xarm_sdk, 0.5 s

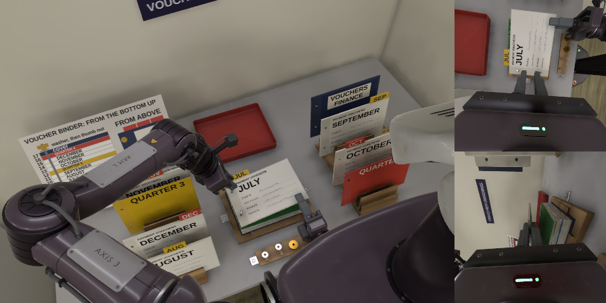R 424 -78 89, 100 1 -1, -1 -13 -99, 4. L 486 101 201, 1 -41 -91, -100 -1 0, 16. Base. Camera 6 198 1034, 56 -12 -82, -33 -94 -9
right.set_servo_cartesian([424.0, -77.7, 88.7, -90.5, -7.2, -89.6])
right.set_gripper_position(32)
left.set_servo_cartesian([485.8, 100.5, 200.8, -180.0, -24.1, -89.4])
left.set_gripper_position(121)
base.move(0.0, 0.0, 0.0)

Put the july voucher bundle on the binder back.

right.set_servo_cartesian([424.2, -77.7, 86.9, -90.0, -9.5, -89.6])
right.set_gripper_position(341)
left.set_servo_cartesian([482.8, 96.7, 200.7, -180.2, -25.7, -88.3])
left.set_gripper_position(191)
base.move(0.1, -0.1, 0.0)
